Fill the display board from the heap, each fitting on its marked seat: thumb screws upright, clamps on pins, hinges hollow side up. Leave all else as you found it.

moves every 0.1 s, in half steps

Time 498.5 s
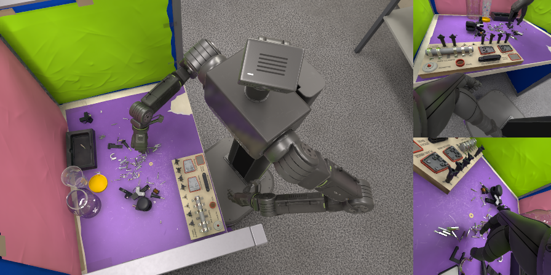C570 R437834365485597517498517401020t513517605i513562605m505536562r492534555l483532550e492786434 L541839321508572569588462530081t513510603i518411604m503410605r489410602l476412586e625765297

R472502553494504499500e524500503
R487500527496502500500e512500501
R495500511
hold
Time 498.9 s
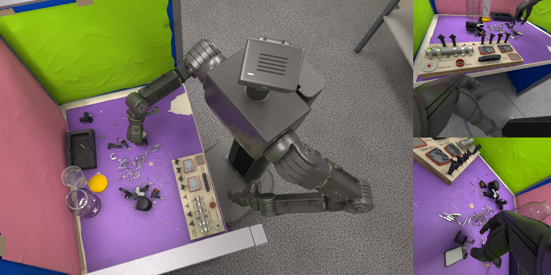C570 R434834371486598514497514401019t513517605i513562605m505536562r492534555l483532550e495786434 L541839321508572569588462530081t513510603i518411604m503410605r489410602l476412586e625765297

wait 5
R500500498
hold
hold
hold
R493514505490498483500e468488514
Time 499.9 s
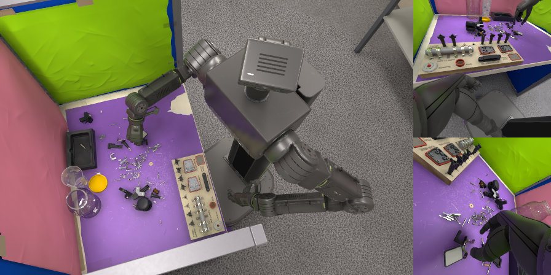C570 R433834371486598514497514401019t513517605i513562605m505536562r492534555l483532550e495786434 L541839321508572569588462530081t513510603i518411604m503410605r489410602l476412586e625765297

R487530511482498466500e444482518
R480546516477496457500e428480516
R480552516477498457500e431482506
R484550512483500470500e450490498
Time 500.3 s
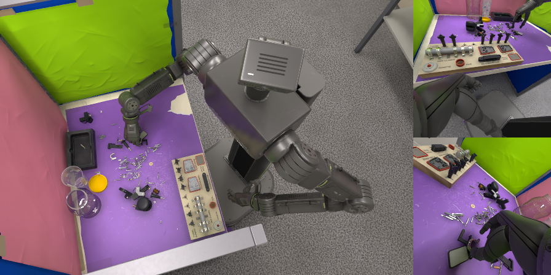C570 R432840372504600504501504400019t513517605i513562605m505536562r492534555l483532550e486784436 L541839321508572568588462530081t513510603i518411604m503410605r489410602l476412586e625765297

R491540507
R498526502
hold
R502508500
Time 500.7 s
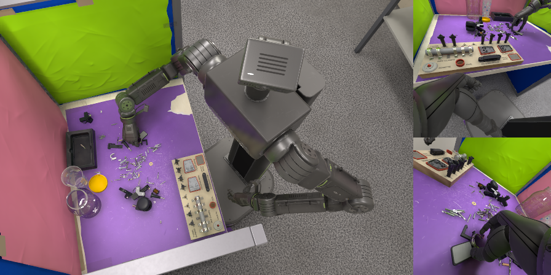C570 R431845373512599500500500400020t513517605i513562605m505536562r492534555l483532550e482783436 L541839321508572569588462530081t513510603i518411604m503410605r489410602l476412586e624764297

hold
hold
hold
R500506500t500505500i500495500
R500504500
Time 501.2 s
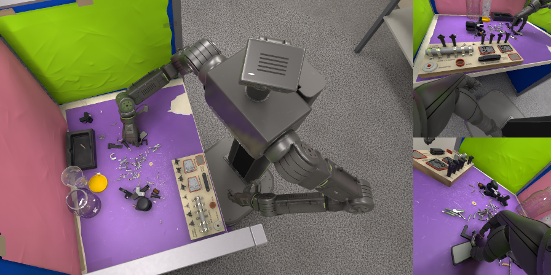C570 R431845373511599501500501400018t513517605i513560606m505536562r492534555l483532550e482783436 L541839321508572569588462530081t513510603i518411604m503410605r489410602l476412586e624765297

Ri500495500
Rt500506500i500495500
Ri500495500
Rt500507500
